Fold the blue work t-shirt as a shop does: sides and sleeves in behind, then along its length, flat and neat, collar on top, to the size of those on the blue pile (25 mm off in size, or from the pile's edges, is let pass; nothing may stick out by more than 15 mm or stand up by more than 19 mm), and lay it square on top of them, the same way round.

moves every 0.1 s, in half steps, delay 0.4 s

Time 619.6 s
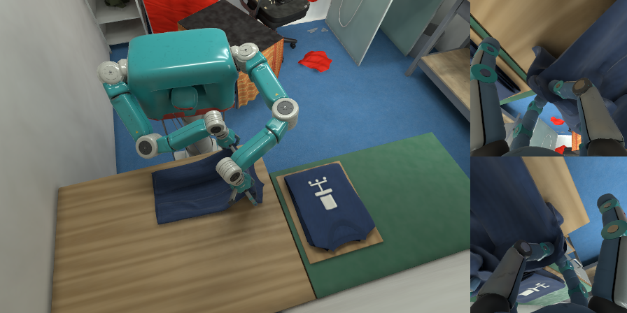C560 R498750408533594510585466541000t500500619i575500622m500514619r425500622e414728395 L513751357533594510415534459002t500509621i575500622m500493619r425500622e546688402

hold
hold
hold
hold
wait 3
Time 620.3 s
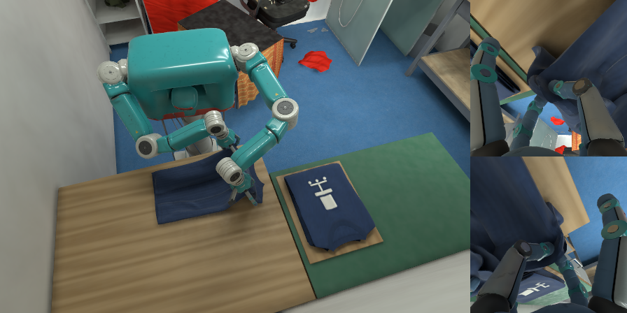C560 R498750408533594510585466541000t500500619i575500622m500514619r425500622e414728395 L513751357533594510415534459002t500509621i575500622m500493619r425500622e546688402

hold
hold
hold
hold
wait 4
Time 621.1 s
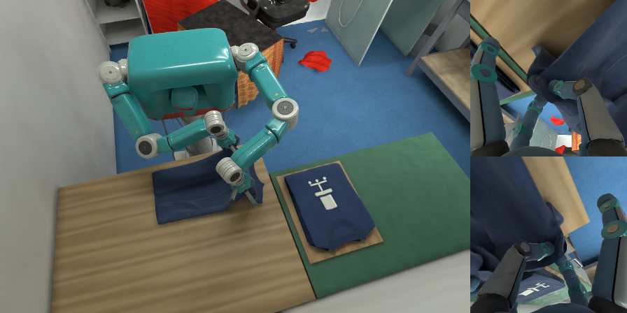C560 R498750408533594510585466541000t500500619i575500622m500514619r425500622e414728395 L513751357533594510415534459002t500509621i575500622m500493619r425500622e546688402

hold
hold
hold
hold
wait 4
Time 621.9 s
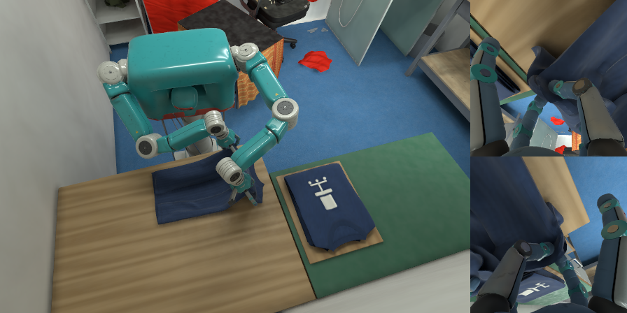C560 R498750408533594510585466541000t500500619i575500622m500514619r425500622e414728395 L513751357533594510415534459002t500509621i575500622m500493619r425500622e546688402

hold
hold
hold
hold
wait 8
